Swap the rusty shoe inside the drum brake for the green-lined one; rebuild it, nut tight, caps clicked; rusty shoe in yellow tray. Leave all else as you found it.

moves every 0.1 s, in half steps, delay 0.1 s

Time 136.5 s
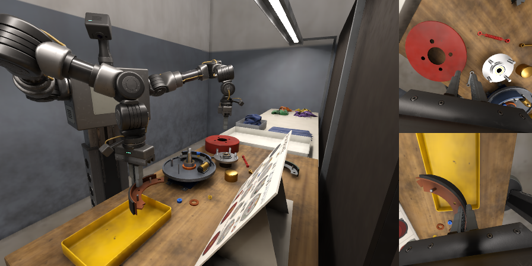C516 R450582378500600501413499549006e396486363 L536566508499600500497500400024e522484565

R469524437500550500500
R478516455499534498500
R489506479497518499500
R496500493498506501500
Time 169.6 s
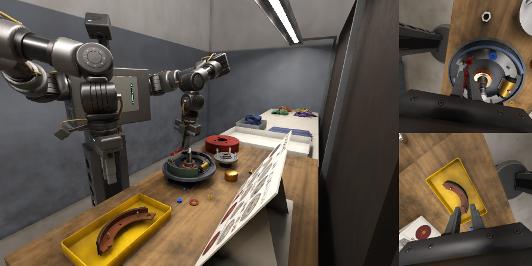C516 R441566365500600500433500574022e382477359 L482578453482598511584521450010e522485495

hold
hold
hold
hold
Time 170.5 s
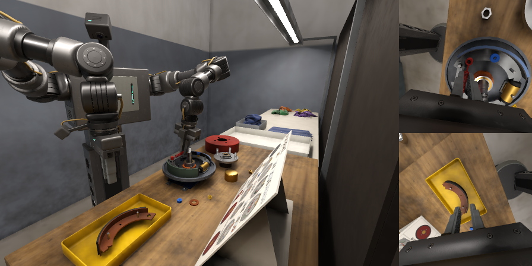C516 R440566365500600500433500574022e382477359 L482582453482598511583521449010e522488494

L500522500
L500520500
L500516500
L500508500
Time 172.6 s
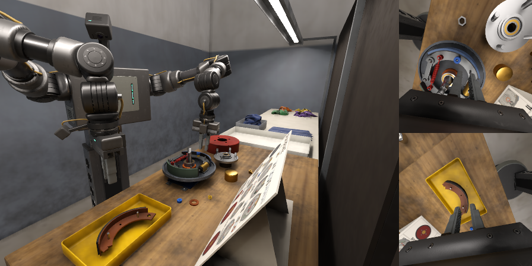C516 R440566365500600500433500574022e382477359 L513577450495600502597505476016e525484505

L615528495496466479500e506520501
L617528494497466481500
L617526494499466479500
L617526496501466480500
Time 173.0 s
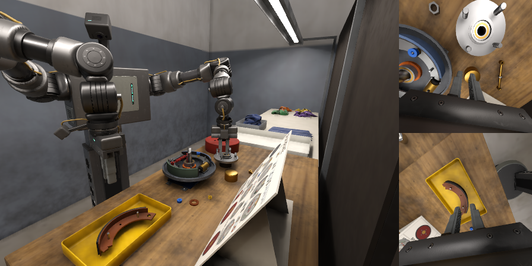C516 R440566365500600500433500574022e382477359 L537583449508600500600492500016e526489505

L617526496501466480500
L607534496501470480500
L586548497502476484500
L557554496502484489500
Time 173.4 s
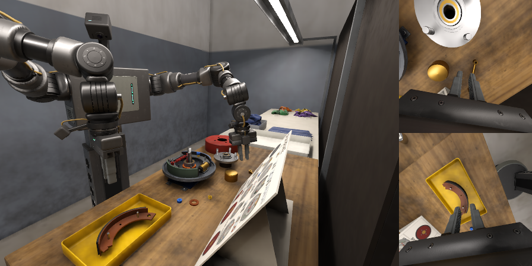C516 R440566365500600500433500574022e382477359 L557590448519598505596480520016e525496497

L528550499
L506536498
L500518500
L497504499499500498500
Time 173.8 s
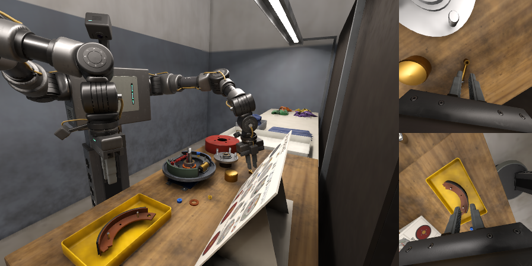C516 R440566365500600500433500574022e382477359 L561597448521598506595478523016e525502494

hold
L500500500
hold
hold
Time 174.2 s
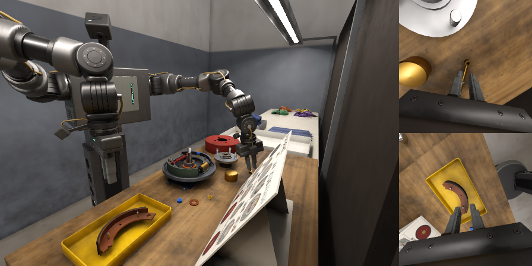C516 R440566365500600500433500574022e382477359 L561597448522597506595478523016e525502495

hold
L500500500
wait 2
L503516501
L506532501
L506540501
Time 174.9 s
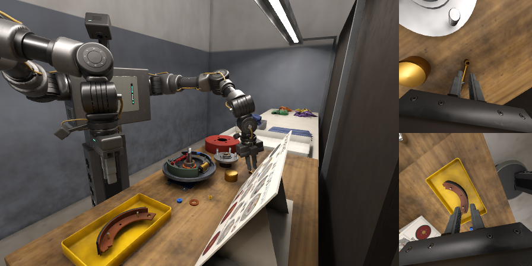C516 R440566365500600500433500574022e382477359 L561599448522597506595478523016e524505494

L507532500
L506520501
hold
L498500501
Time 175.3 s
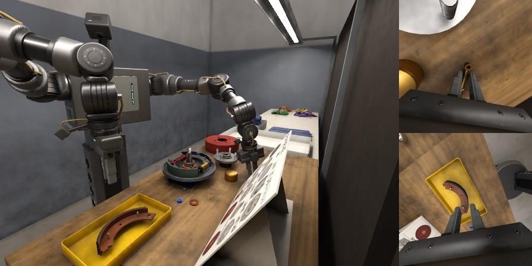C516 R440566365500600500433500574022e382477359 L563605448522597506595478523016e524508493

hold
L500500500500502500484
hold
L500500500500500500500
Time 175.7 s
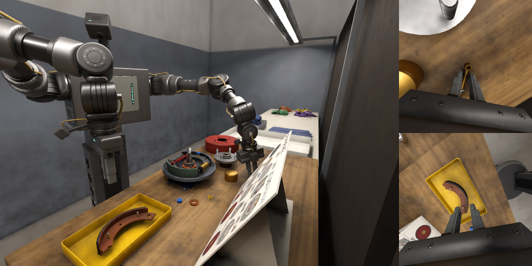C516 R440566365500600500433500574022e382477359 L563605448522597505595478523016e524508493

hold
hold
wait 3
L500478500
L498456501
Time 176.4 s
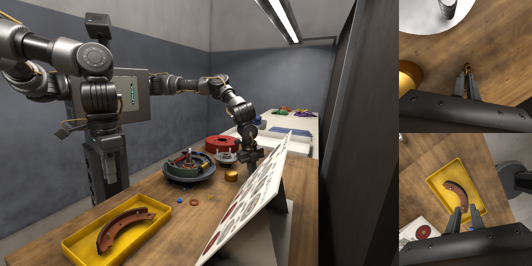C516 R440566365500600500433500574022e382477359 L563604449522597506595478523008e524507494

L497430499500502500500
L490420499500504500500
L472416497500510500500
L447424496500520500500
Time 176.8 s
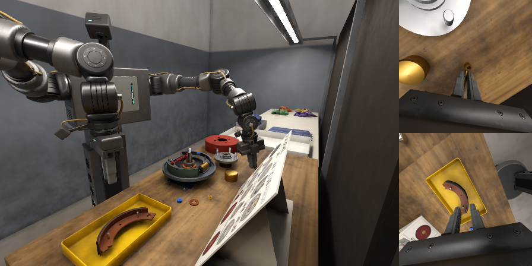C516 R440566365500600500433500574022e382477359 L561591448522597505595477521008e525497497

L421442492500530500500
L402460492501538502500
L389470490501542502500
L386476490501542502500
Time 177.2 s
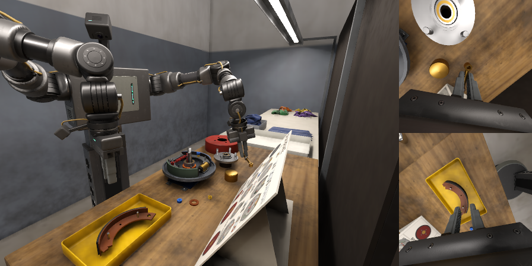C516 R440566365500600500433500574022e382477359 L542579447523597499597477496008e526489503

L388478489500542500500e492470498
L386478490501542502500e489470490
L385476488501544502500e486470483
L388480489501542502500e485476476
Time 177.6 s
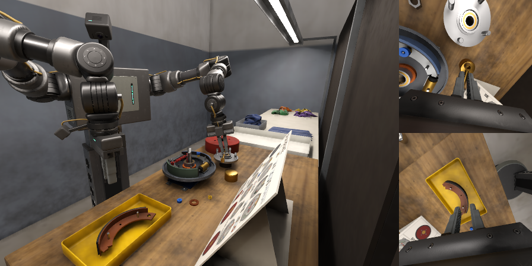C516 R440566365500600500433500574022e382477359 L523575445522597494593477472008e524483502

L404500491501536502500e487490473
L425522494499528503500e490510470
L456538495499518503500
L483538499
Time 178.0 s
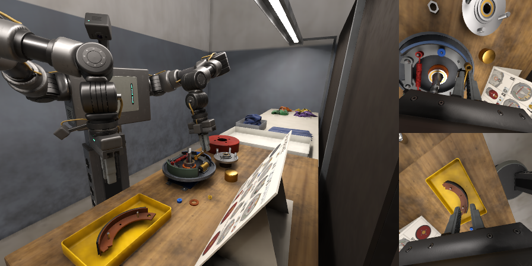C516 R440566365500600500433500574022e382477359 L504577443519597489584477450008e522483496

L497526499
hold
hold
L498498501
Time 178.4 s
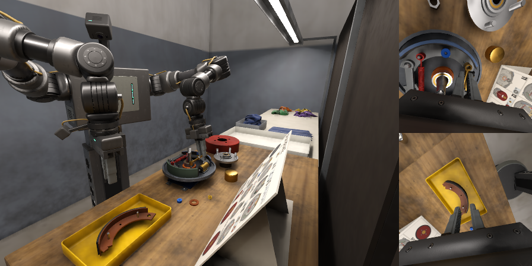C516 R440566365500600500433500574022e382477359 L504581443519598488583478449008e522486495

hold
hold
hold
L500504500
L500512500
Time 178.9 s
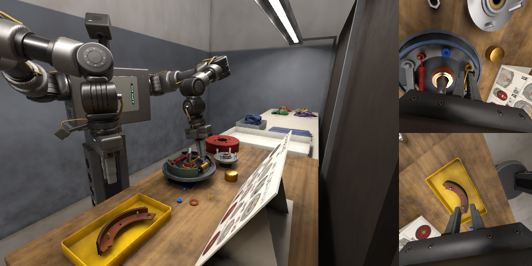C516 R440566365500600500433500574022e382477359 L504581444519598488583478449008e522486495

L500518500
L500522500
L500522500
L500518500499500498500
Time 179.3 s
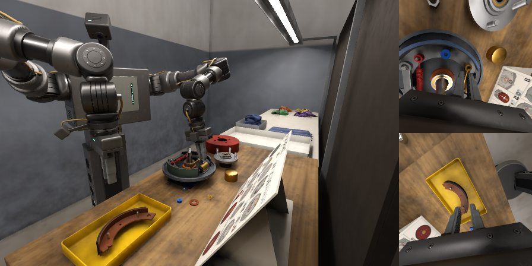C516 R440566365500600500433500574022e382477359 L504584443519598489583478449008e523489495

L498514501
L498508501
hold
hold
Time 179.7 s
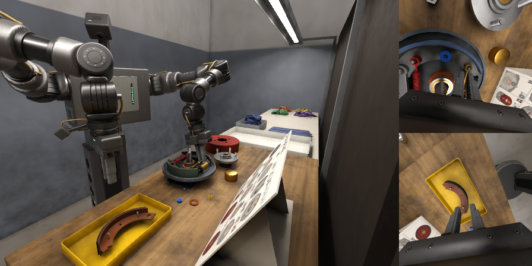C516 R440566365500600500433500574022e382477359 L504587444520597488583477450008e523491494

L500502500500500500510
L500502500500500500508
hold
hold
L500496500
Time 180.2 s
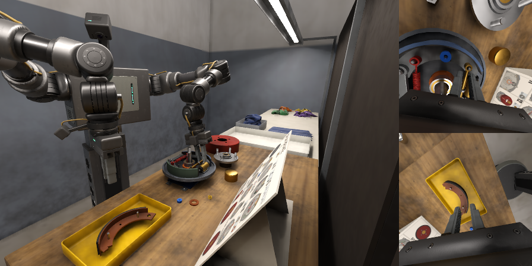C516 R440566365500600500433500574022e382477359 L504587444520597488583477450016e523491494

L498480501
L497462502500498500500
L497446492501492502500
L502444477503482505506
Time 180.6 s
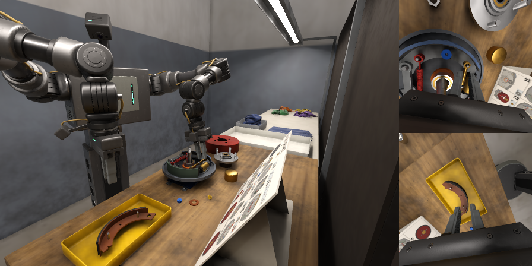C516 R440566365500600500433500574022e382477359 L504579443519598489585478453016e522486495

L510466449505460508500e469464456
L516494421505440511500e458482427
L518512405504430514500e456508417
L518516403501428516500e458528420
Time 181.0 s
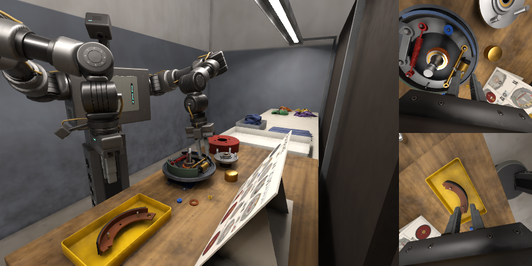C516 R440566365500600500433500574022e382477359 L506577430514599498598486484022e515483483

L519518404498428516500
L518522405497430514500
L516538414496436512500
L512554426495446510500
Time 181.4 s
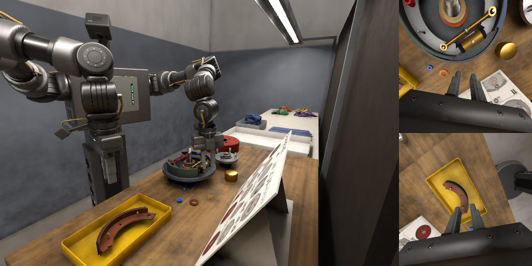C516 R440566365500600500433500574022e382477359 L510583409503600502593497536022e505493467

L509570451495464508500
L507576474497482502500
L505564492499494498500
L502546499499498498500
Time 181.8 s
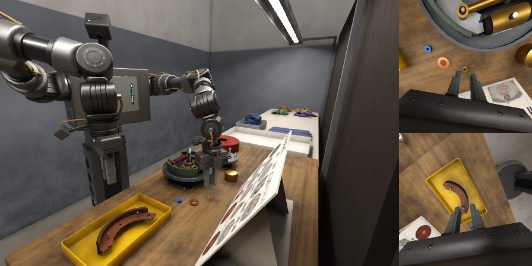C516 R440566365500600500433500574022e382477359 L511597404500600501588500548022e500505460

L500522500
L498510501
hold
hold
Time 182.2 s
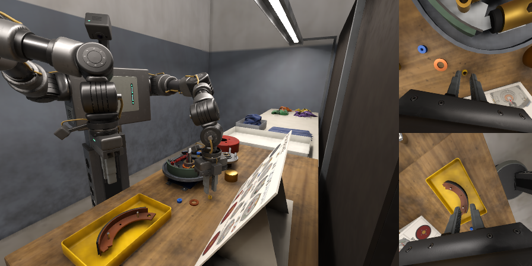C516 R440566365500600500433500574022e382477359 L510599404500600500588500548022e500508460

hold
L500514500
L500528500
L498534501
L498528501
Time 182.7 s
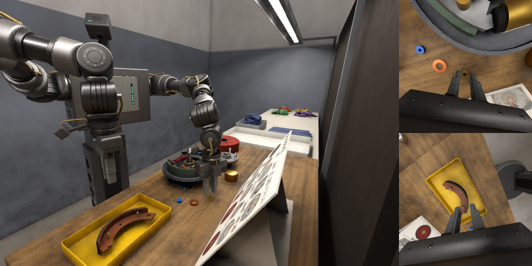C516 R440566365500600500433500574022e382477359 L510603404500600500588500548022e500511460

L500516500
hold
hold
L498500501498500501478
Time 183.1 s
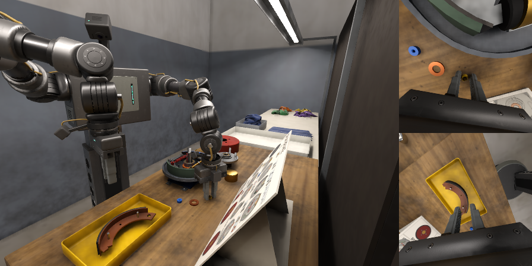C516 R440566365500600500433500574022e382477359 L510605404500600500588500548022e499512460

hold
hold
hold
hold
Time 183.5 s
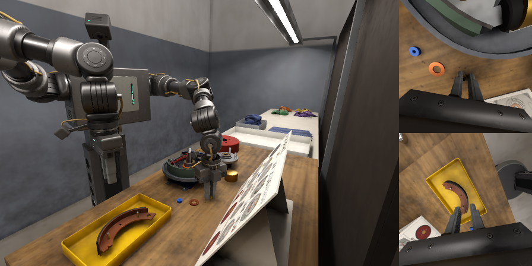C516 R440566365500600500433500574022e382477359 L510605404500600499588500548013e500512460

hold
L500480500
L500458500
L498436501500502500500e507450507
L496426505500504500500e506442510
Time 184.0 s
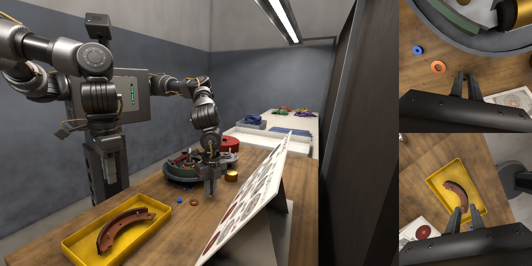C516 R440566365500600500433500574022e382477359 L510598404500600499588500548013e501507461

L484420513502516499500e515436519
L469422522500530500500e520436528
L451434539501548502500e524434537
L437448550501562502500
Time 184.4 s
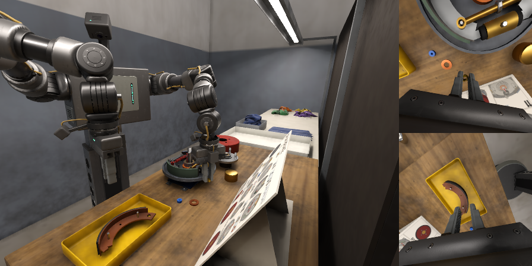C516 R440566365500600500433500574022e382477359 L506585406501600499594500535013e505494467

L427460557503570501500
L423466557503574501500
L423470557501576502500
L427476557501572502500
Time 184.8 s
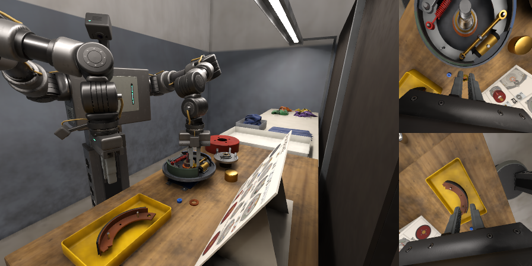C516 R440566365500600500433500574022e382477359 L492576418501600500599499487013e508485474

L438496547501562502500e503480512
L452520536501546502500e501498502
L471536521501528502500e500516493
L488536508e500518493
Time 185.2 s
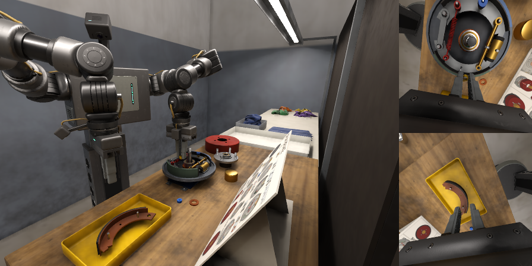C516 R440566365500600500433500574022e382477359 L481577426500600500587500450013e509483475

L498522501500502500500e502516496
Le501508497
hold
hold
